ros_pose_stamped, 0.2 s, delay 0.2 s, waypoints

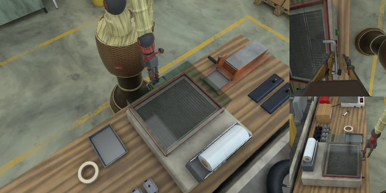R 334 263 177, 15 15 -98, -69 -69 -22, 30. Camera 985 345 1084, -50 -11 -86, -15 99 -4
pose: {position: {x: 0.3339, y: 0.2629, z: 0.1773}, orientation: {x: -0.919, y: 0.379, z: -0.043, w: 0.101}}
gripper: {position: 0.0303}

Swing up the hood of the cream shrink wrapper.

pose: {position: {x: 0.3341, y: 0.2632, z: 0.1770}, orientation: {x: -0.919, y: 0.379, z: -0.042, w: 0.101}}
gripper: {position: 0.0003}
